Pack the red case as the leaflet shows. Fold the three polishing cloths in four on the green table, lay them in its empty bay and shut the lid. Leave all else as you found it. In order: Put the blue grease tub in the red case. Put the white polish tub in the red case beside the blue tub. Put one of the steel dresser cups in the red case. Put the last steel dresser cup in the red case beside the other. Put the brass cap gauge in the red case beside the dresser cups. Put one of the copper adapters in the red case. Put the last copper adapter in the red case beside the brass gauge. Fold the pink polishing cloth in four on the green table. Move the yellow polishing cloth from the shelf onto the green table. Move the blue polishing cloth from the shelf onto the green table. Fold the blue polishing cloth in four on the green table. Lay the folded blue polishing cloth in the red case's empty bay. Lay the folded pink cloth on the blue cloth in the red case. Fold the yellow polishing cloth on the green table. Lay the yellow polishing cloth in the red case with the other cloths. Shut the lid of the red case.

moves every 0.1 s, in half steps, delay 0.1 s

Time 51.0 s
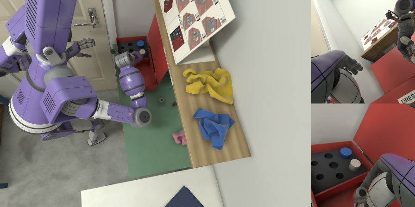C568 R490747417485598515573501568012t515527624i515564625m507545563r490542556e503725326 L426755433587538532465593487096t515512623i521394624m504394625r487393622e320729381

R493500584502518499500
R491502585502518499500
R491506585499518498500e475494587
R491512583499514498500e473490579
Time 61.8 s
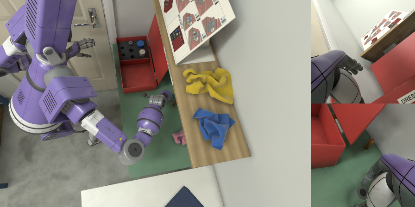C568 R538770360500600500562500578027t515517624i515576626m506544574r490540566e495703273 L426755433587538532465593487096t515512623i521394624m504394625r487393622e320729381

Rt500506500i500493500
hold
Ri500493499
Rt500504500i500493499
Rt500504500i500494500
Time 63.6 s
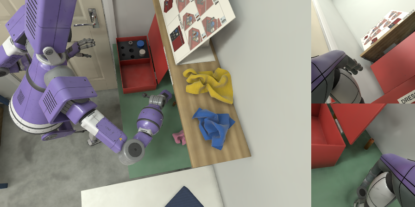C568 R538769360500600500562500578013t515526624i515564625m507544566r490541557e495702273 L426755433587538532465593487096t515512623i521394624m504394625r487393622e320729381

R490454501i502486495m500500497r500501499
R478444502m500501498
R460442504t502514496i502487496r500501499
R444448506
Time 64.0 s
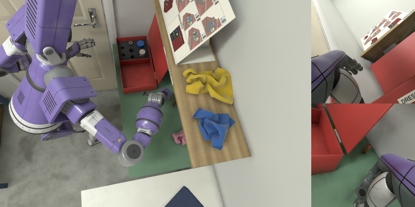C568 R534760360500600500562500578013t515526624i515564625m507545563r490542556e494698270 L426755433587537532465593487096t515512623i521394624m504394625r487393622e320729381

R432452509
R430458516
R431466528
R437476545501502502500
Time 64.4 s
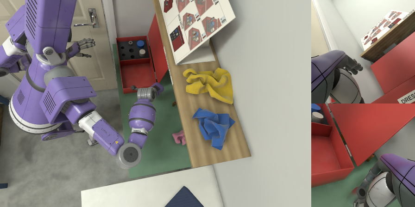C568 R518749364500600500562500578013t515527624i515564625m507545563r490543556e494697270 L426755433587537532465593487096t515512623i521394624m504394625r487393622e320729381

R443484560501506502500
R448490569500506500500e541546576
R453492572500506500500e541540586
R456496578500508500500
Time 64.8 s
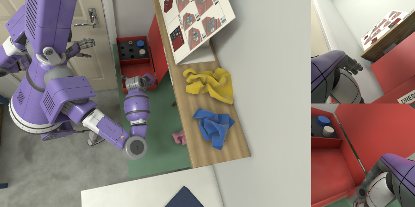C568 R508747376500600500565500576013t516527624i515564625m507545563r490543556e502706285 L426755433587538532465593487096t515512623i521394624m504394625r487393622e320729381

R465498579500510500500
R470500582500510500500
R472500584500510500500
R473502586500510500500
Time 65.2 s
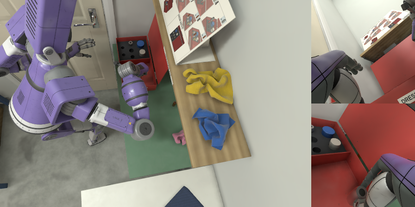C568 R501747393500600500571500571013t516527624i515564625m507545563r490543556e507714308 L426755433587538532465593487096t515512623i521394624m504394625r487393622e320729381

R475502587500510500500e502518609
R477502585500510500500e494510605
R475502587500510500500e487508602
R474502583499510498500t500513497i502486496e482506596
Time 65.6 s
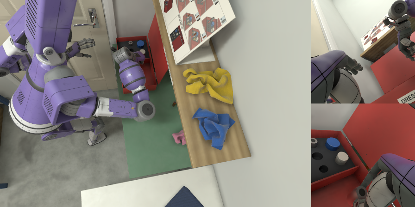C568 R496748412499600500576501565013t516527624i515564625m507545563r490543556e506718331 L426755433587538532465593487096t515512623i521394624m504394625r487393622e320729381

R475504585501510498500e475504593
R477508585502510499500e471502588
R479512584502508499500e467500581
R482520581502506499500e465502573
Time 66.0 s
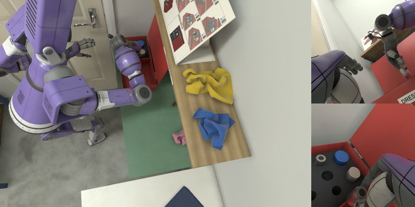C568 R491749431500600500581500559013t515526624i515564625m507545563r490543556e501718351 L426755433587538532465593487096t515512623i521394624m504394625r487393622e320729381

R485524576502504499500e463502563
R488524563500504500500e466502552
R491516544e476500535
R496510524502502499500e486500518
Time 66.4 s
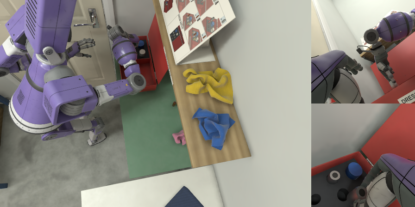C568 R488754446500600499583501556013t515526624i515564625m507545563r490543556e494718362 L426755433587538532465593487096t515512623i521394624m504394625r487393622e320729381

R498502509
R501500502
hold
hold
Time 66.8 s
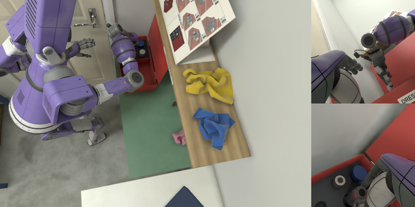C568 R487755448500600500583500556013t515526624i515564625m507545563r490543556e493718363 L426755433587538532465593487096t515512623i521394624m504394625r487393622e320729381

hold
R500504500
R501508502
R502514501
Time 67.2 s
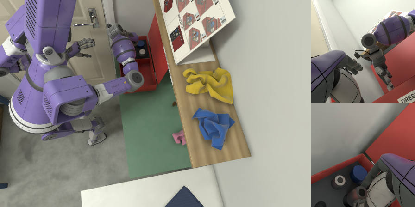C568 R488756448500600500583500556013t515526624i515564625m507545563r490543556e493719363 L426755433587538532465593487096t515512623i521394624m504394625r487393622e320729381

R502516501
R501516502
R501510502
R500504500
